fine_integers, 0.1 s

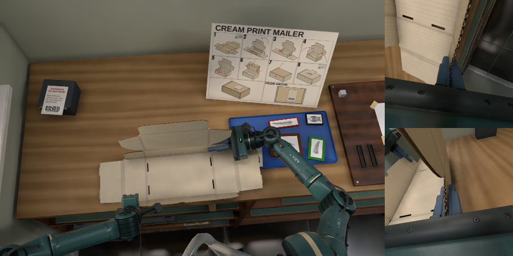R 508 -126 60, 18 96 -23, 98 -18 0, 3. L 387 174 47, 43 -6 -90, -88 18 -44, 2. Base. Camera 94 60 1298, 37 -11 -92, -27 -96 0
50789,-12610,5974,-15220,-12708,-12150,252,38725,17426,4657,-17800,21572,-4780,201,0,0,0

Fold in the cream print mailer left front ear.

50917,-12848,5805,-15482,-12878,-12087,46,38585,17460,4556,-17806,21691,-4767,44,-16,-7,-2
